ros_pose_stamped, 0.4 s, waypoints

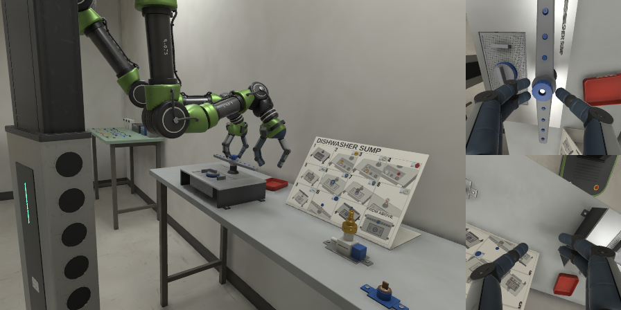R 445 -359 194, 0 0 -100, -24 97 0, 48, tips 0 -33 145, 12 32 147, -12 32 147. L 591 -86 161, -11 5 -99, 93 -36 -12, 39, tips 0 28 145, 12 -29 147, -12 -27 146. Base. Camera -425 -869 413, 77 60 -19, 62 -78 4
right_pose: {position: {x: 0.4450, y: -0.3593, z: 0.1937}, orientation: {x: -0.123, y: 0.992, z: 0.001, w: 0.000}}
right_gripper: {position: 0.0478}
right_thumb: {thumb_x: 0.0000, thumb_y: -0.0329, thumb_z: 0.1451}
right_index: {index_x: 0.0115, index_y: 0.0320, index_z: 0.1467}
right_middle: {middle_x: -0.0115, middle_y: 0.0322, middle_z: 0.1468}
left_pose: {position: {x: 0.5913, y: -0.0862, z: 0.1606}, orientation: {x: -0.823, y: -0.565, z: 0.033, w: 0.051}}
left_gripper: {position: 0.0386}
left_thumb: {thumb_x: 0.0000, thumb_y: 0.0278, thumb_z: 0.1445}
left_index: {index_x: 0.0115, index_y: -0.0289, index_z: 0.1468}
left_middle: {middle_x: -0.0115, middle_y: -0.0270, middle_z: 0.1460}
base: {forward: 0.0000, left: 0.0000, turn_left: 0.000}

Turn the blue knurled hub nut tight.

right_pose: {position: {x: 0.4451, y: -0.3598, z: 0.1935}, orientation: {x: -0.123, y: 0.992, z: 0.001, w: 0.000}}
right_gripper: {position: 0.0488}
right_thumb: {thumb_x: 0.0000, thumb_y: -0.0331, thumb_z: 0.1451}
right_index: {index_x: 0.0115, index_y: 0.0322, index_z: 0.1466}
right_middle: {middle_x: -0.0115, middle_y: 0.0325, middle_z: 0.1468}
left_pose: {position: {x: 0.5868, y: -0.0865, z: 0.1839}, orientation: {x: -0.823, y: -0.565, z: 0.034, w: 0.048}}
left_gripper: {position: 0.0399}
left_thumb: {thumb_x: 0.0000, thumb_y: 0.0290, thumb_z: 0.1451}
left_index: {index_x: 0.0115, index_y: -0.0279, index_z: 0.1468}
left_middle: {middle_x: -0.0115, middle_y: -0.0281, middle_z: 0.1471}
base: {forward: 0.0000, left: -0.0001, turn_left: 0.000}
